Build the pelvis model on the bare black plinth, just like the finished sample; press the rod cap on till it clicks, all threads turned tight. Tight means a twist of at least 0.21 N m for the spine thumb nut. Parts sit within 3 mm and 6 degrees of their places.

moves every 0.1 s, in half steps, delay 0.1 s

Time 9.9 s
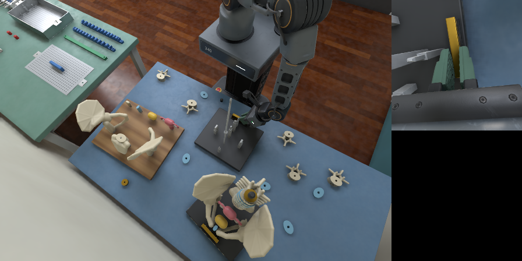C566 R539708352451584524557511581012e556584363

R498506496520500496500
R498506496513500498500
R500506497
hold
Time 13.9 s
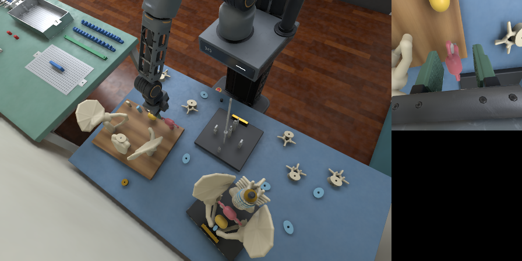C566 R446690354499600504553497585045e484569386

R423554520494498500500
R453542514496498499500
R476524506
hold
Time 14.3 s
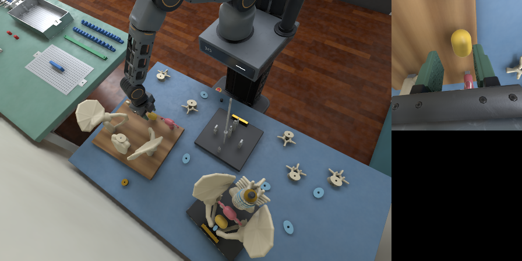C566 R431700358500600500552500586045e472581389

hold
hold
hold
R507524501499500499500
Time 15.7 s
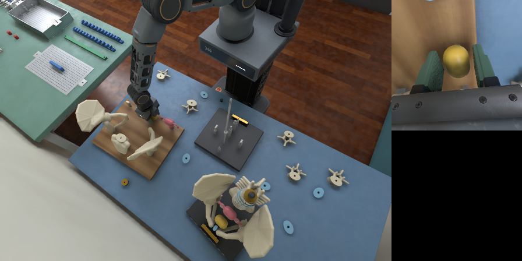C566 R434711359501600500552500586045e470589387

R500500500500500500460
hold
hold
R500498500
R500484500
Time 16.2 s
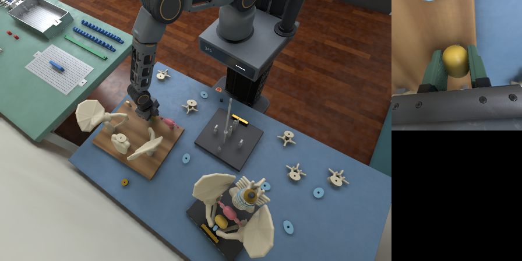C566 R434711360501600500552500586031e470589387

R500466500
R501454501499500499500
R506446502
R530430502501502499500
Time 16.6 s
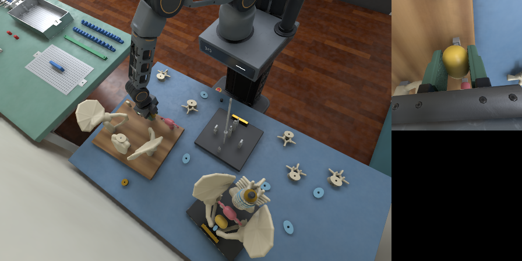C566 R434704360501600499552500586031e471584389

R562418499504504498500
R594432490506504500500
R616454480506504500500
R627474474
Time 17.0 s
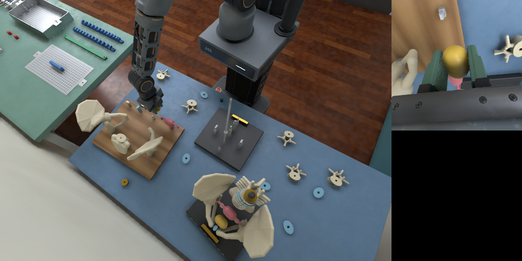C566 R446689359501600501554499584031e481568390

R630482471
R632488472500502500500
R632488472
R632488472497502500500
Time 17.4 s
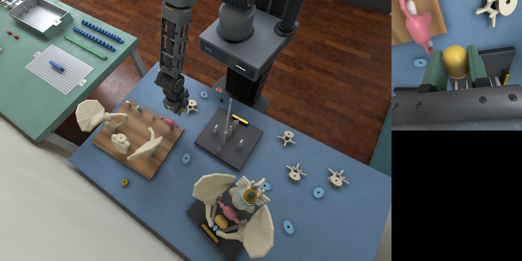C566 R474684353500600503555498583031e496559385

R633488474494502500500
R632490475494502500500
R632490475494502500500
R624496471496500499500
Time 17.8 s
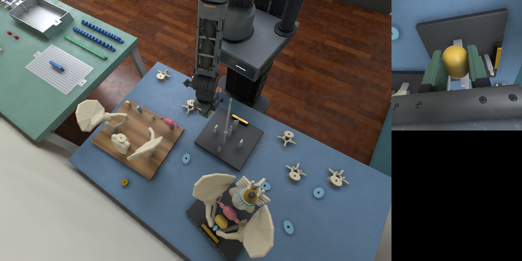C566 R502682348499600500556501583031e513554382

R612504471497500497500
R583512472500502497500
R554516478504502498500
R525510487504502498500
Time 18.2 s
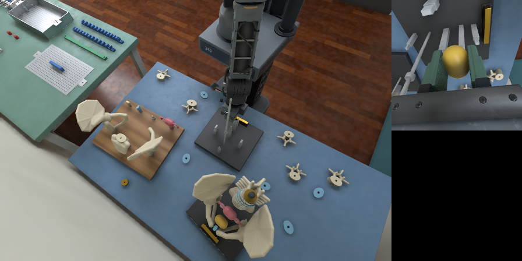C566 R525682342499600498557502582031e527555379

hold
R500500500
hold
R500502500
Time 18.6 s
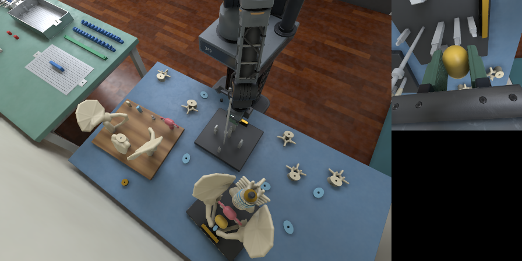C566 R528683341500600500558500582031e529556377

R501512501
R501520501500500497500
R500522500
R499520501
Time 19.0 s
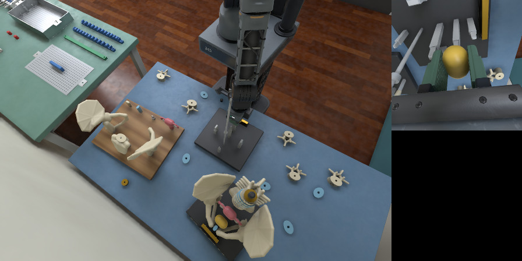C566 R529686341501600500558500582031e529558375

R499518501
R500520500
R500520500
R500516500
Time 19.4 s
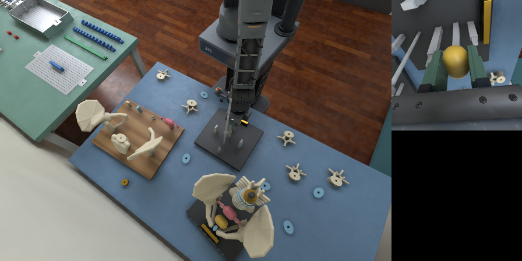C566 R528690341501600500558500582031e528561372

R500508500
hold
hold
R500506500500500500510
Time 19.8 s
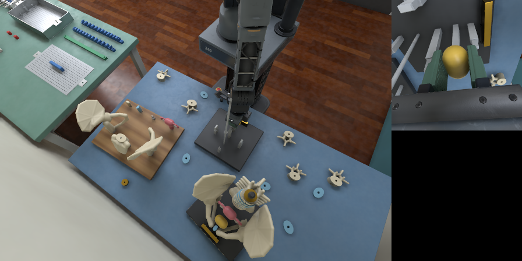C566 R528692341501600500558500582031e528562371

hold
hold
hold
hold
hold
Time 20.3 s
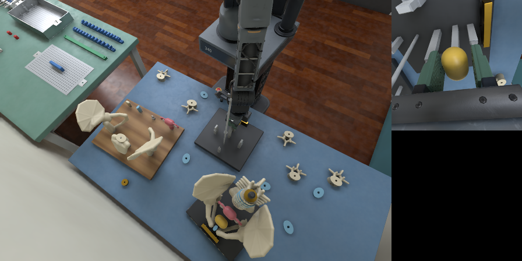C566 R529692341501600500558500582041e528563371

R500490497
R500468497
R499448501
R497436503
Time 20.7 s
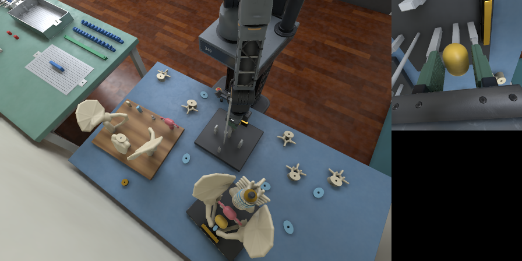C566 R529689341501600500558500582041e528560373

R476446509498498506500
R436468521491496513500
R401492524493496517500
R379510510500498518500
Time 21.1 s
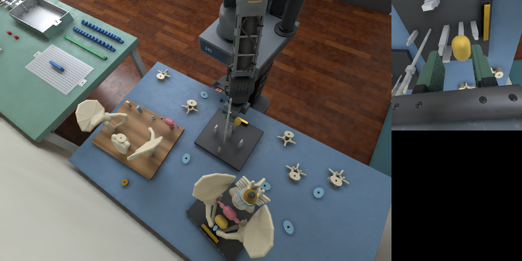C566 R522678343496600496556505582041e526552382

R368520501504500517500
R367526500504500517500
R365526501503500518500
R365526501501500520500
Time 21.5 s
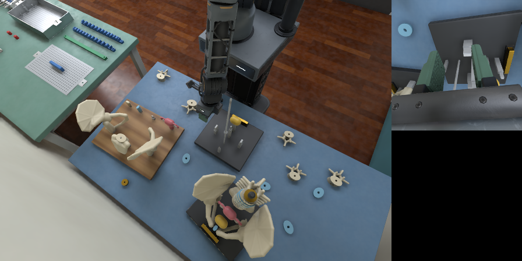C566 R495682345485599497555511583041e513555380

R370524502500498518500
R377522503498498517500
R397516502498498514500
R425512500498498511500
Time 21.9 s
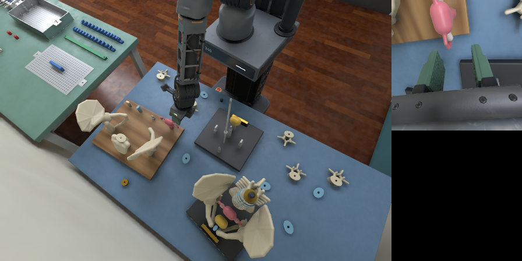C566 R467687345473596497552517584041e499563379

R456508501499500507500
R482504500
hold
hold
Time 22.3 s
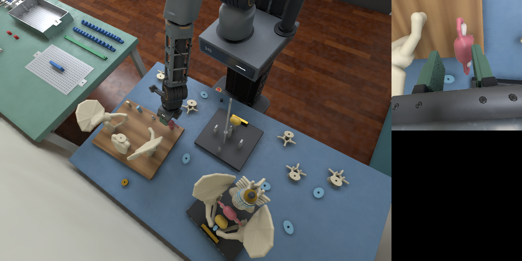C566 R456689346468595496551521584041e494566380

hold
R501524499
R501548499
R500554500
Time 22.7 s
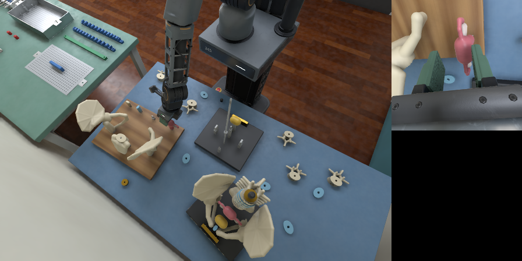C566 R457691345468595496551521584041e493568379

R500542500
R500522500
hold
hold
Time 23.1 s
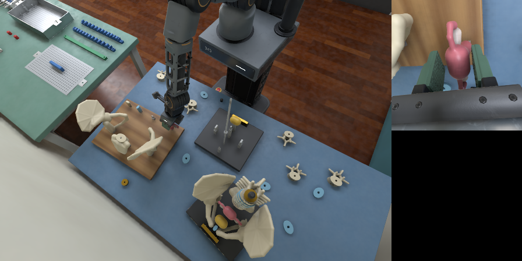C566 R457700345468595496551520584041e491575375

R500500500500500500460
hold
hold
hold
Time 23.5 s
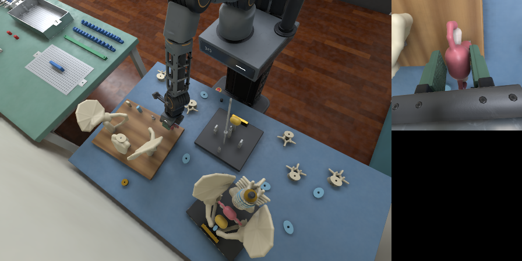C566 R457700345468595496551520584032e491575375

hold
R500500500
R500498500
R500484500
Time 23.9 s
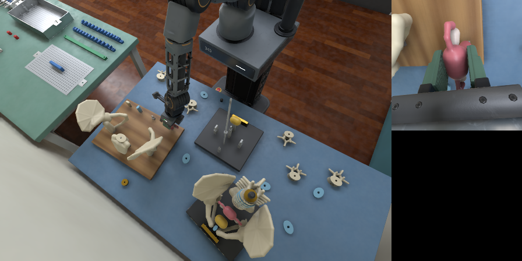C566 R457700345468595496551520584030e491575375

R500468500
R500458503
R503454503499500499500
R518440495494508498500
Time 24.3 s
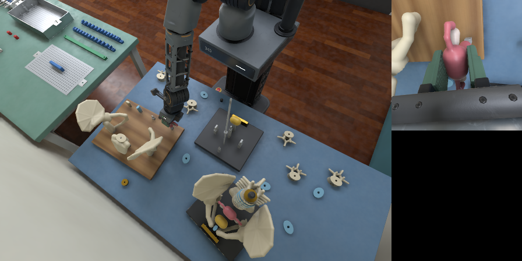C566 R457693346468595496551521584030e493570377

R537428482487520497500
R569430468477534493500
R595440456470544489500
R607442448465548488500
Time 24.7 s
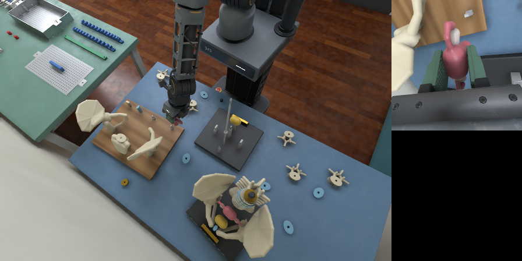C566 R468679340470595489566529569030e501559382

R609446450465548488500
R607450464469546486500
R607458485475540489500
R598476528495504503500
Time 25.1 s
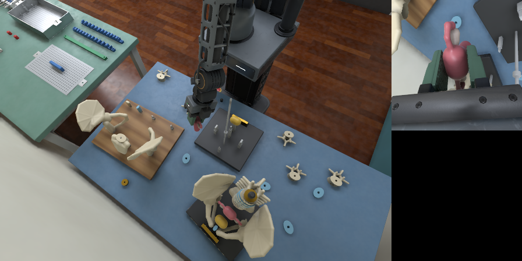C566 R491667332472593477587534534030e516550387

R593496561517464517500
R602510539528438520500
R609518498531432517500
R585524474535450512500
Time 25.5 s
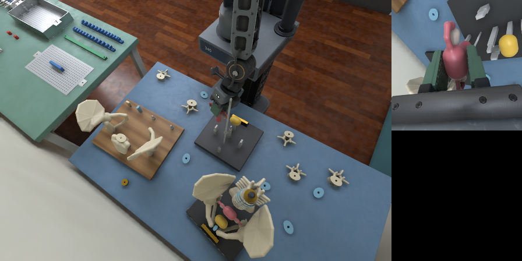C566 R513666339468593479570537561030e528545392

R548522470536472508500
R523516477530488502500
R509512487520498499500
R502506494510502498500
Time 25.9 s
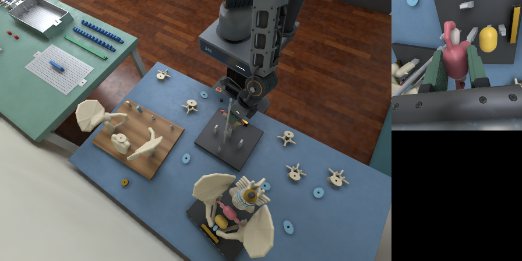C566 R522670334467594495555524580030e534551383

hold
hold
hold
R499508501497500503500
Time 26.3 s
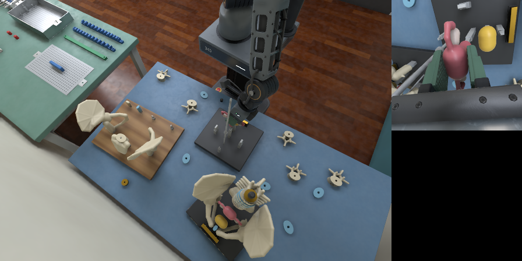C566 R523670333467594498556521580030e534552381

R500516503496498504500
R501518501
R501516501497500500500
R500516500
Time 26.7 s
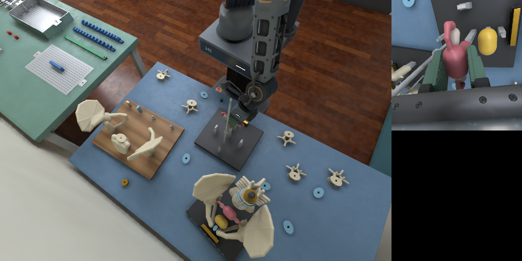C566 R523674334465594496555524580030e535554380

R500514500
R500508500
hold
hold
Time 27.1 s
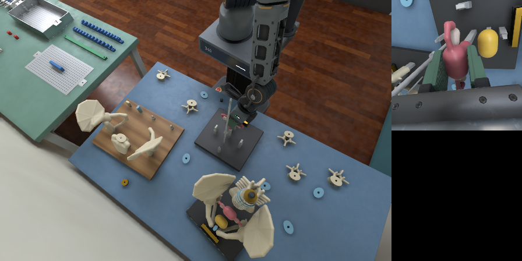C566 R523676334466594495555524580030e535555378

R500512500
R501524501
R501524501
R500518500
